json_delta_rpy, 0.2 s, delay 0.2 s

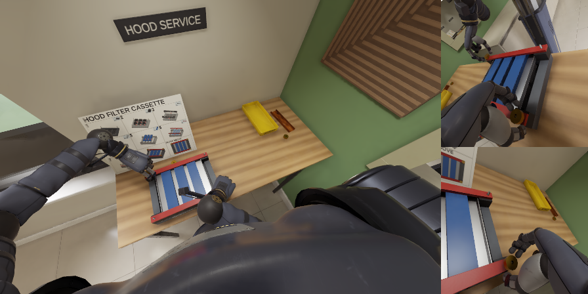R 280 -72 85, 0 0 -100, 77 -64 0, 35, tips 15 22 124, 24 72 125, 6 72 125, -10 40 66, -21 39 59. L 454 220 84, 0 0 -100, 64 77 0, 35, tips 15 -22 125, 24 -72 126, 6 -72 125, -10 -40 66, -22 -39 59. Base. Head -18 58. Camera 116 -21 706, 50 -16 -85, -31 -95 0

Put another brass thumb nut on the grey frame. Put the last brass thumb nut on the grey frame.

{"right": {"grip": 0.36}, "left": {"grip": 0.37}}
